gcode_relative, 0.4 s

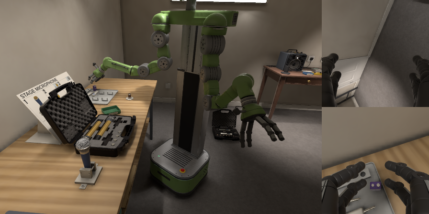R 333 -746 99, 22 -70 -68, -96 -30 0, 34, tips 18 -25 147, 18 25 147, -18 25 147, -18 -25 147. L 408 611 174, 45 56 -70, -28 -65 -71, 126, tips 18 74 147, 18 -74 147, -18 -74 147, -18 74 147. Base. Camera 1099 686 590, -69 -58 -44, -66 76 3

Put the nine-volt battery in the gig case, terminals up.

T1 G91 G1 X0.5 Y0.1 Z-6.3 A0.0 B0.0 C0.0 S34.1
